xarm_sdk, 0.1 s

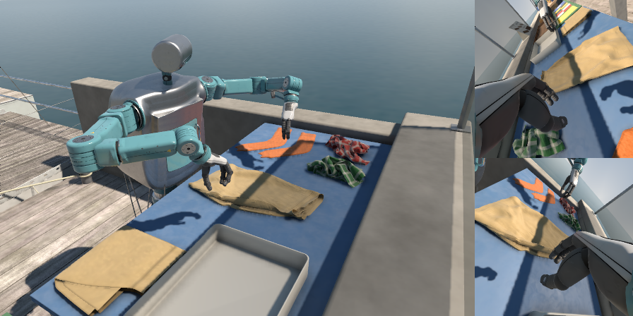R 486 -203 163, 0 -1 -100, 28 96 -1, 38, tips 15 20 124, 21 73 126, 4 73 125. L 490 299 162, 0 0 -100, -41 91 0, 38, tips 15 -20 124, 21 -73 125, 4 -74 125. Base. Camera 1097 -951 752, -51 73 -46, 83 56 -3
right.set_servo_cartesian([485.9, -202.6, 163.3, -179.7, -0.1, 164.0])
right.set_gripper_position(336)
right.move_thumb(15.0, 20.3, 124.1)
right.move_index(21.1, 73.1, 125.7)
right.move_middle(4.2, 73.4, 125.2)
left.set_servo_cartesian([490.0, 299.0, 161.6, 180.0, -0.2, -155.9])
left.set_gripper_position(337)
left.move_thumb(15.2, -20.5, 124.1)
left.move_index(20.8, -73.4, 125.4)
left.move_middle(4.1, -73.6, 125.1)
base.move(0.0, 0.0, 0.0)

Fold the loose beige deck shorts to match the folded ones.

right.set_servo_cartesian([484.2, -202.7, 164.3, -179.7, 0.0, 164.0])
right.set_gripper_position(333)
right.move_thumb(14.9, 19.6, 124.3)
right.move_index(21.1, 73.7, 125.4)
right.move_middle(4.2, 73.7, 125.3)
left.set_servo_cartesian([488.5, 298.8, 162.5, 180.0, -0.1, -155.9])
left.set_gripper_position(335)
left.move_thumb(15.2, -20.0, 124.3)
left.move_index(21.2, -73.6, 125.2)
left.move_middle(4.1, -74.1, 124.6)
base.move(-25.3, -4.2, 0.0)
